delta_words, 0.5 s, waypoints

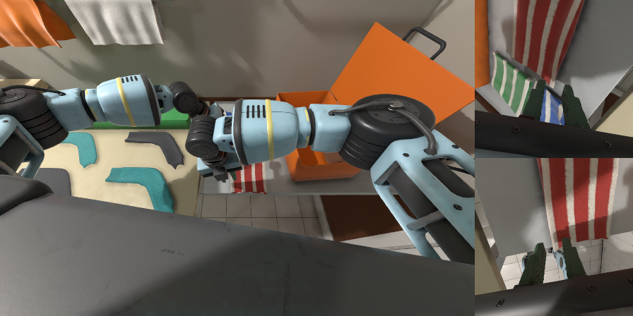R -28 464 224, 21 98 2, 97 -21 12, 25. L -55 465 420, 48 86 15, -86 50 -11, 26. Base. Head 9 57. Camera 1306, 0 84 54, 100 0 0

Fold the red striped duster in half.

R right 36 up 5 away 28 tipnear 3 ccw 17 tipleft 4 open 4 L up 6 near 11 tipnear 12 ccw 14 tipleft 6 open 5 E500500
